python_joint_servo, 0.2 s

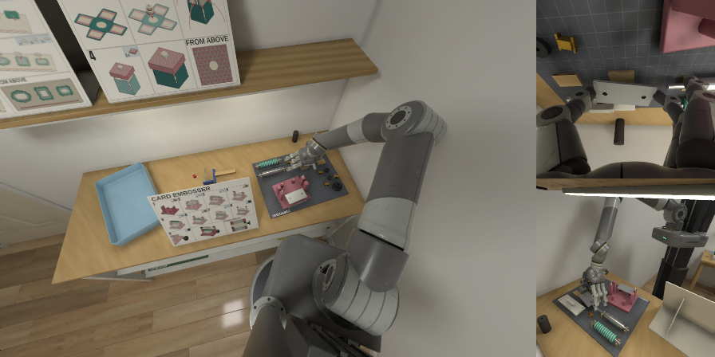R joints 8 66 31 96 -84 22 -50, 658 201 63, 26 17 -95, -53 85 1, 99, tips 0 -63 176, 30 101 173, 0 58 178, -30 101 173. Torso joints 926. Base. Head 20 61. Camera 2 179 977, 46 17 -87, 35 -94 0
arm.servo_j([0.132, 1.152, 0.539, 1.682, -1.468, 0.389, -0.878])
arm.gripper.move(0.099)
arm.move_thumb(0.000, -0.063, 0.176)
arm.move_index(0.030, 0.101, 0.173)
arm.move_middle(0.000, 0.058, 0.178)
arm.move_ring(-0.030, 0.101, 0.173)
torso.move(0.926)
base.move(0.000, 0.000, 0.000)
head.move(0.353, 1.058)

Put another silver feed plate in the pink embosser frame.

arm.servo_j([0.080, 1.069, 0.541, 1.731, -1.451, 0.425, -0.756])
arm.gripper.move(0.084)
arm.move_thumb(0.000, -0.052, 0.176)
arm.move_index(0.030, 0.097, 0.175)
arm.move_middle(0.000, 0.042, 0.178)
arm.move_ring(-0.030, 0.095, 0.176)
